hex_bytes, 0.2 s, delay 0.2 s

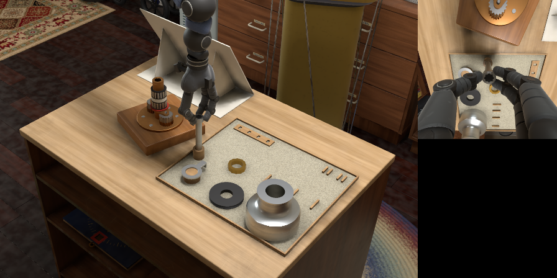R -29 1008 1381, 0 100 1, 68 0 73, 18, tips 0 -20 176, 15 20 178, -15 20 178. Base. Camera 1175, 0 62 78, 100 0 0

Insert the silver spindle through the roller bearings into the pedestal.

807800754800800800FAE8008277E68007DA7F38007DA7F3800800800
